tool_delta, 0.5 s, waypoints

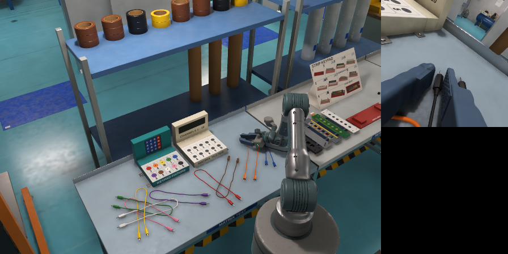R 262 1327 1544, -78 37 50, 48 -15 87, 17. Base. Camera 1347, -2 63 78, 100 3 0

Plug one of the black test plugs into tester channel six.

R495502504498500499483 B500501500
